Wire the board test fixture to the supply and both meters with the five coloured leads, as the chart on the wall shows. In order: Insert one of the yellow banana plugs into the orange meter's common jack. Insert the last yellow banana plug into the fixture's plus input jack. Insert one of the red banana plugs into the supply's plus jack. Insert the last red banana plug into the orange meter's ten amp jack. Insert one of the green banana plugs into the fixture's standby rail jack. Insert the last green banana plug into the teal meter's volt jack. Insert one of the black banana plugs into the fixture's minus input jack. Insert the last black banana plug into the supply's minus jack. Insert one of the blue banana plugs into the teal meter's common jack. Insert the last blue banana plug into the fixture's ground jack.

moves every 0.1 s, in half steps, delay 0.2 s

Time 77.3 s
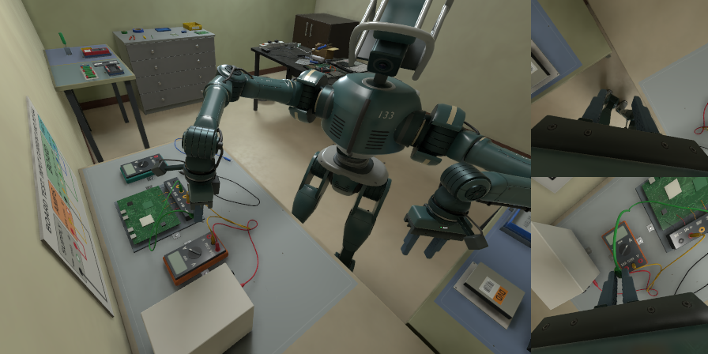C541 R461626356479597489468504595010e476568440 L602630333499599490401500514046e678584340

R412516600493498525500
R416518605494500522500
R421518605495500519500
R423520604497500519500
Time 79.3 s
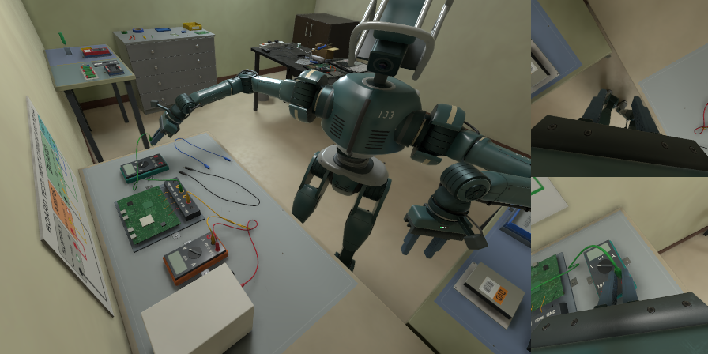C541 R394652468434571475465500594010e491603525 L602630333499599490401500514046e678584340

R500514500
R499506498
R500504500
hold
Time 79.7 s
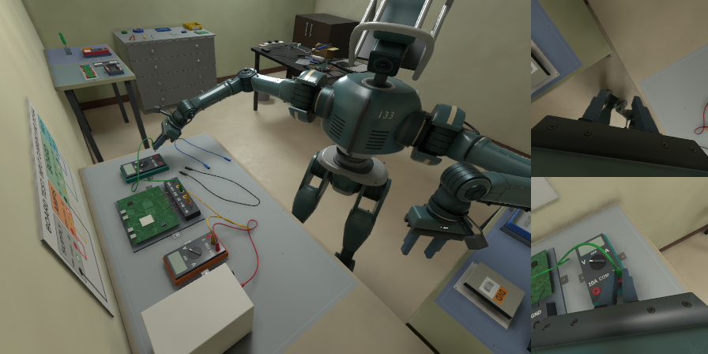C541 R394658469434571476466500594010e490601525 L602630333499599490401500514046e678584340

R500500500
hold
R501500497
R505506491
R508514488
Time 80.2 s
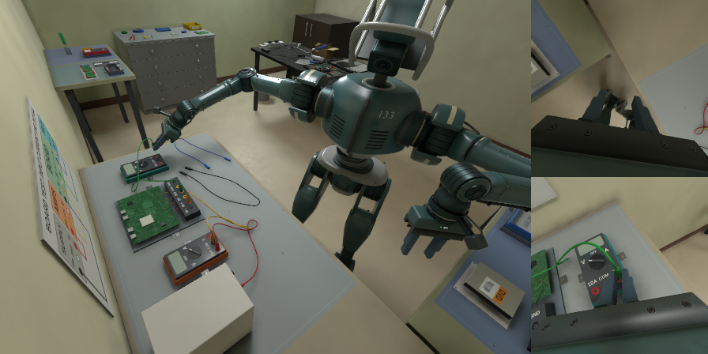C541 R394658469434571476466500594010e490601525 L602630333499599490401500514046e678584340

R505514491
R501512497
R496512500e493488494
R493510499501500502500e490488491
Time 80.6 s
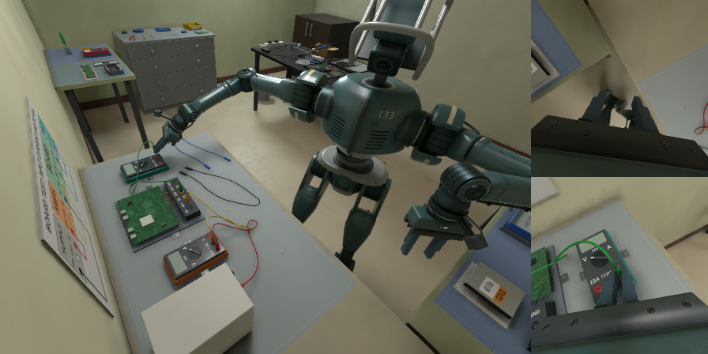C541 R395661467434571475466500594010e490600524 L602630333499599490401500514046e678584340

R497510497e493492494
R500510500
hold
R500506500
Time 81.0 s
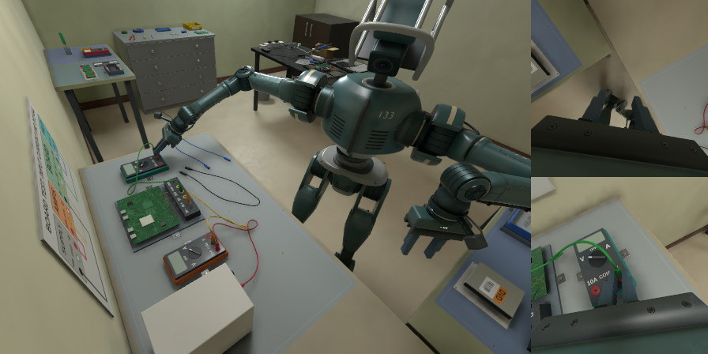C541 R395663467433570476466500594010e488598523 L603630333499599490401500514046e678584340

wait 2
R500510500
R500516500
R500518500e490490491
R500522500
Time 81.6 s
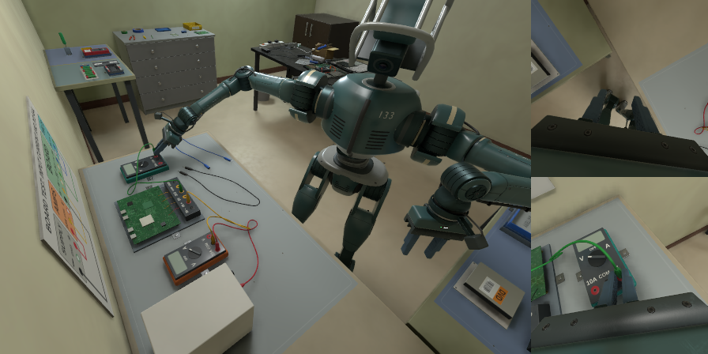C541 R395664467433570476466500594010e488598523 L603630333499599490401500514046e678584340

R500526500
R499526498
hold
R500522500
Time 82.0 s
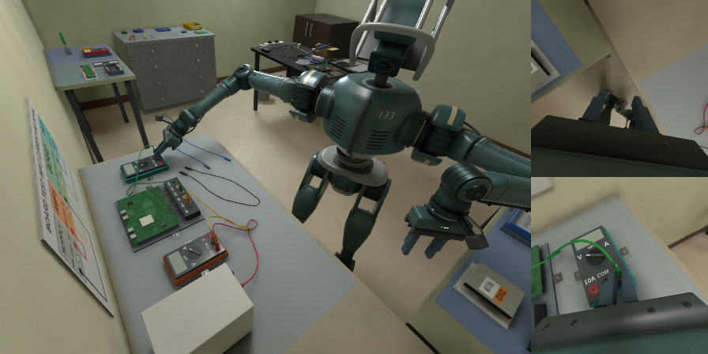C541 R395666467432569476466500594010e487597521 L603630333499599490401500514046e678584340

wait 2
R499516498
R499508498
R499502498
R499498498
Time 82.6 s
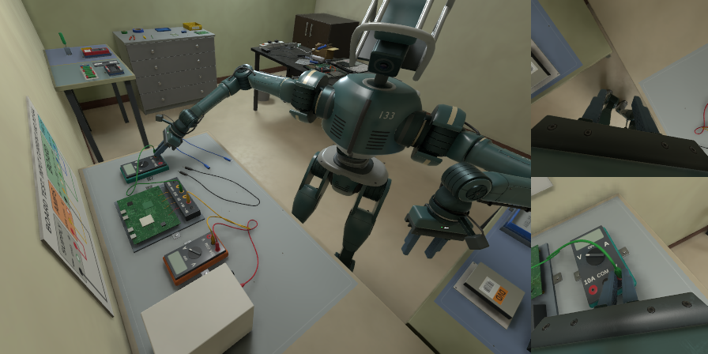C541 R395666467432569476466500594010e487597522 L603630333499599490401500514046e678584340

hold
R501496497
hold
hold
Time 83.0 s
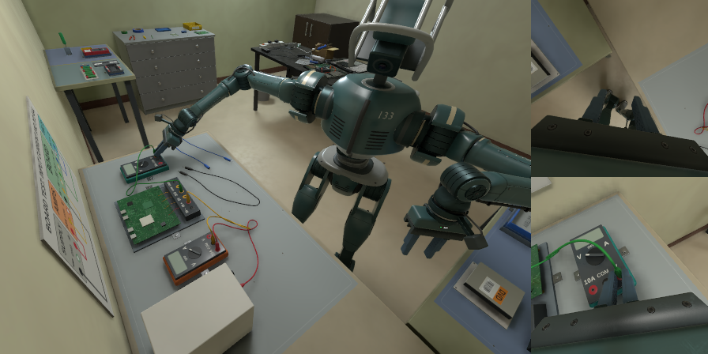C541 R395666467433571476466500594010e487597522 L602630333499599490401500514046e678584340

R501498497500500500510
R501500497500500500508
R502502499
R502502504
R504492505
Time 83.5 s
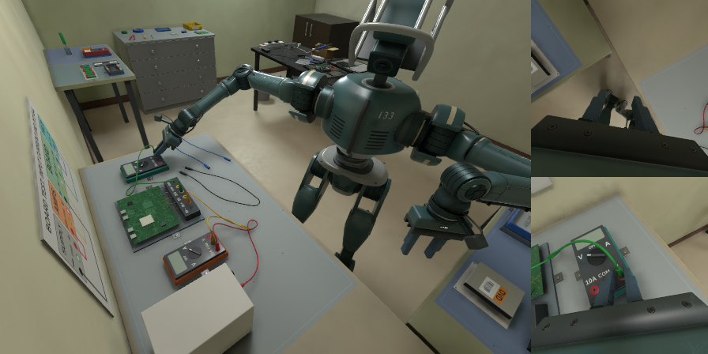C541 R395665467433571476466500594018e486597521 L603630333499599490401500514046e678584340

R513476505
R529458507502498499500
R546446502503496497528
R569450479508492492500e535504531
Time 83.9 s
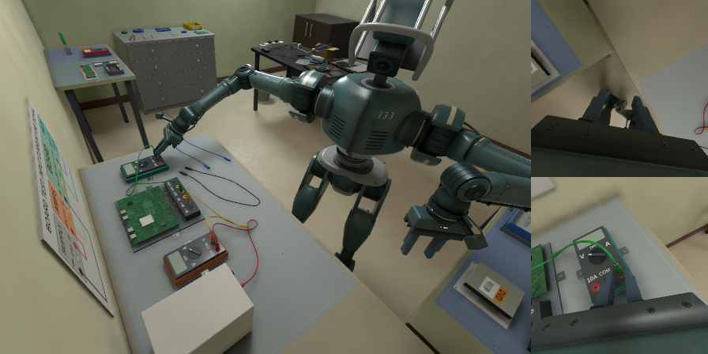C541 R397662467433571476466499594018e488597523 L602630333499599490401500514046e678584340

R588458452515486489500e520502517
R596464433520480485500e500496500
R600472427521478483500e487490490
R603476424521476483500e476488480
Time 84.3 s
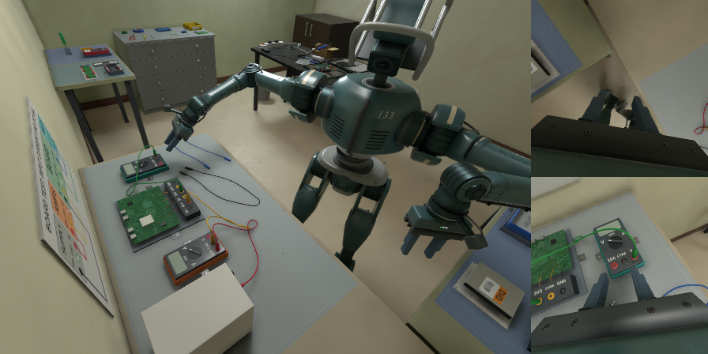C541 R416650459442578477456493589046e495597530 L602630333499599490401500514046e678584340

R604476421520476481500e469494474
R604476421518476481500
R604476421518476481500
R604476423517474480500
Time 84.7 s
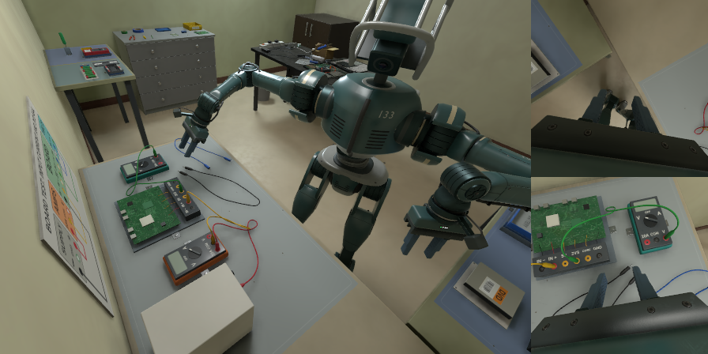C541 R438644443456588480440487579046e489595524 L602630333499599490401500514046e678583340

R604474421516474480500
R604474421514474481500
R604474423513474479500
R604472423511474480500
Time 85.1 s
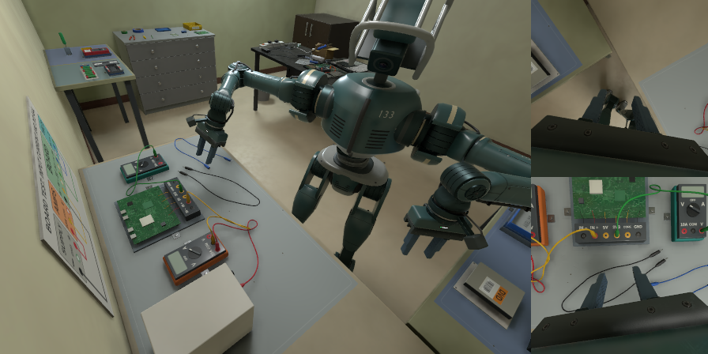C541 R461639426472595484424488564046e478591510 L602630333499599490401500514046e678583340

R603472424509474481500
R597474431509474481500e470474404
R585476438507476482500e480470413
R561482455505484487500
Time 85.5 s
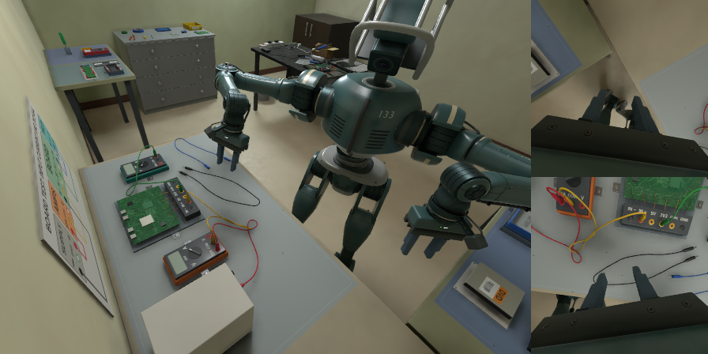C541 R481633412487598488413494549046e470588494 L602630333499599490401500514046e678583340

R538490473503490492500
R517496489
hold
hold
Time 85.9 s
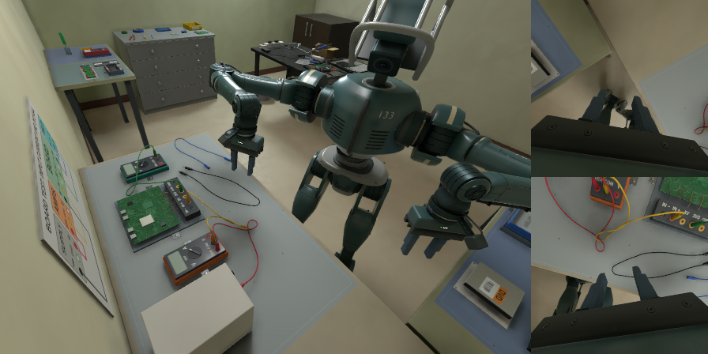C541 R493630404496600491408500539046e467583478 L602630333499599490401500514046e678584340

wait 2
B500499499
B500496497
B499492494
B499488490
B498483487
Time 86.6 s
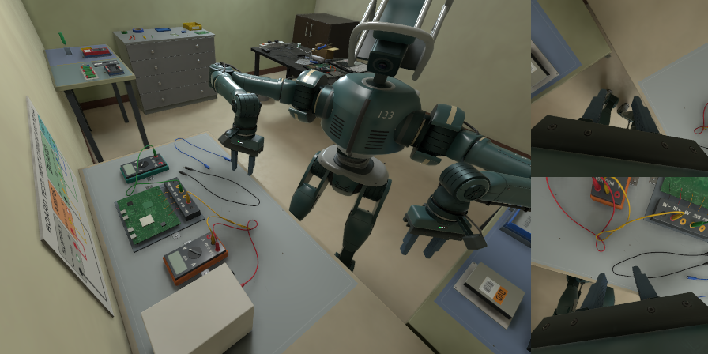C541 R492630404496600491408500539046e467583479 L602630333499599490401500514046e677584340

B498479484
B498476481
R500500500 B497473478
B497471476
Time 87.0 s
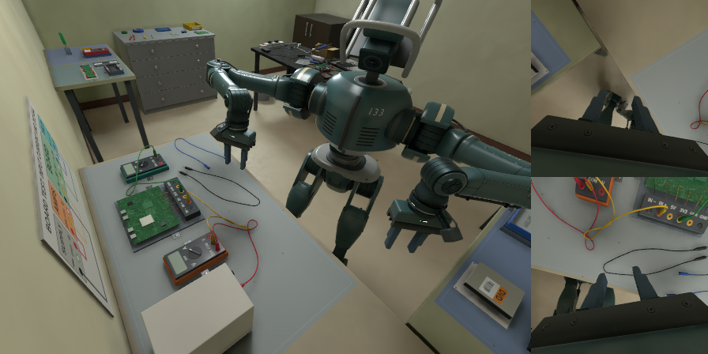C541 R483630414496600491410500543046e461583492 L590630339498599490402500518046e663584342

B497468475
B496466473
B496464472
B496463471
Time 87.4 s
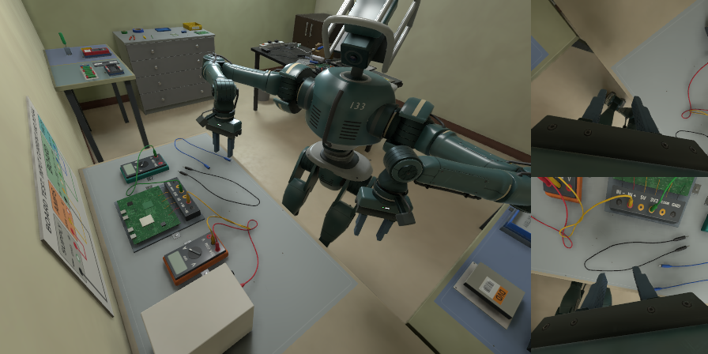C541 R471630431495600492413500550046e454583512 L571630348498599490403500526046e644584347

B496463470
B496463470
B496463471
B496464471
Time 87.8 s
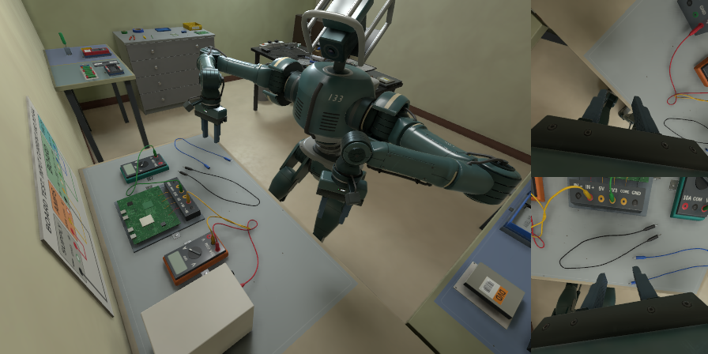C541 R457630454494600492418500557046e448583535 L549630362497599490406500534046e622584353

B496466472
B496467474
B497470476
B497472478
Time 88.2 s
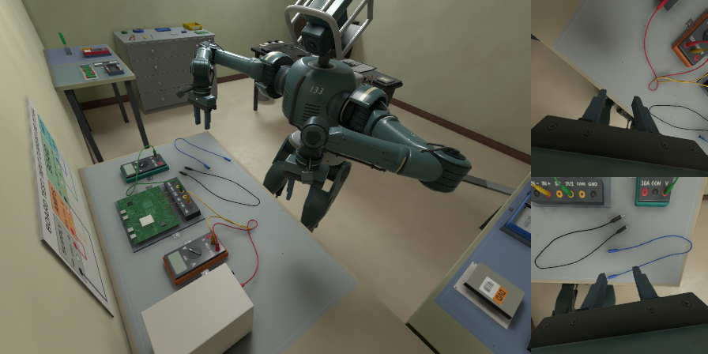C541 R447630474494600492423500564046e444583552 L532630375496599491409500542046e606584360

B498476481
B498479483
B498483486
B499486489
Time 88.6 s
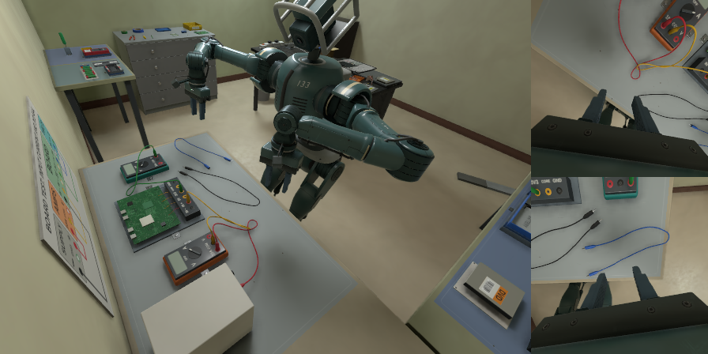C541 R439630494493600493428500569046e442583574 L516630389495599491412500548046e587584369

B499491493
B499495496
hold
hold
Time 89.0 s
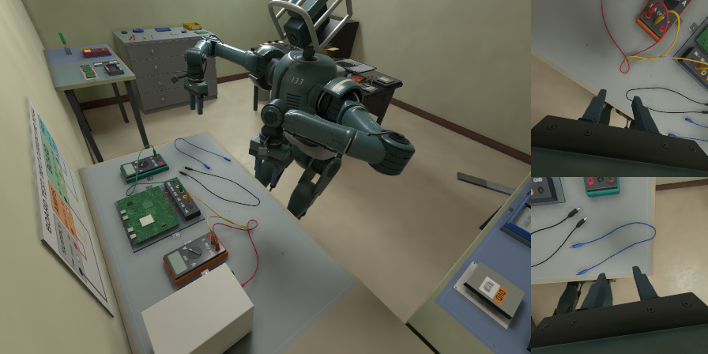C541 R436630502493600493430500571046e442583581 L510630394495599491414500551046e582584372

hold
hold
hold
L485506511504492505500
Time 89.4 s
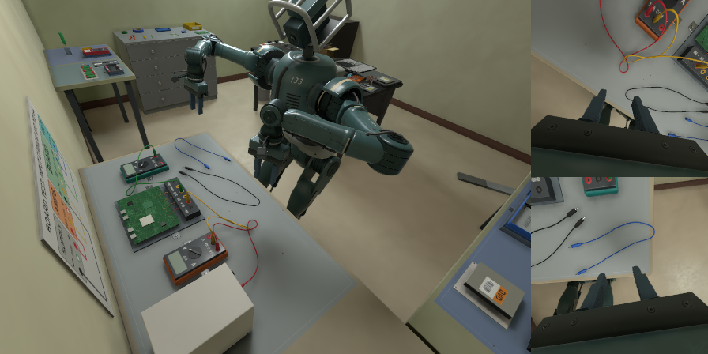C541 R436630502493600493430500571046e442583581 L510630394495599491414500551046e582584372

L466514523508480509475
L438526539513464516500
L417536555518450523500
L404544565524442525500
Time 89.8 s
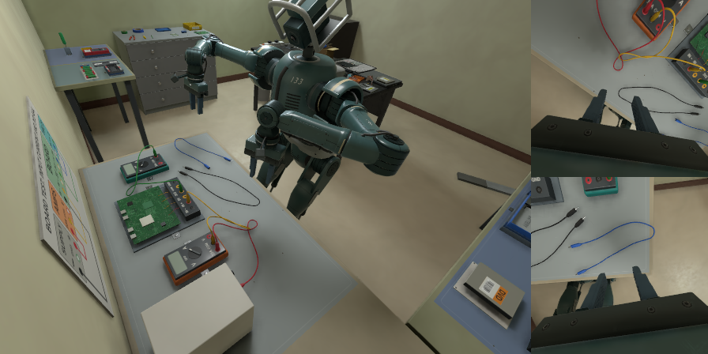C541 R436630502493600493430500571046e442583581 L505632398491599495409494541041e580584372

L397544570531438526500
L395544570534438525500e431530505
Re501498502 L396542568535440522500e431532512
L397542570539442520500e429542517
